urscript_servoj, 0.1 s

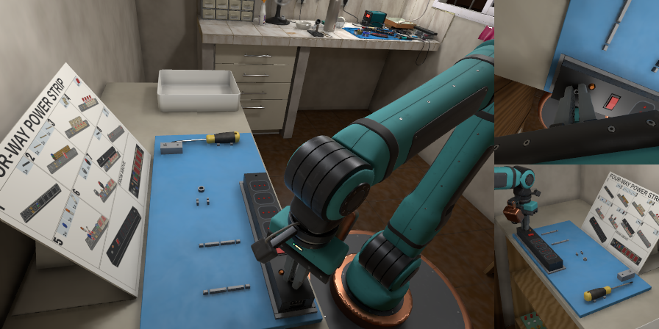R joints -29 -13 116 0 77 168, 459 221 65, 0 0 -100, 66 -75 0, 8. Camera 602 490 514, -12 -78 -61, -99 9 9
servoj([-0.5093, -0.2279, 2.0270, -0.0041, 1.3422, 2.9296])
rq_move(237)

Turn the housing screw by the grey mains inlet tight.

servoj([-0.5089, -0.2276, 2.0270, -0.0043, 1.3424, 2.7287])
rq_move(214)
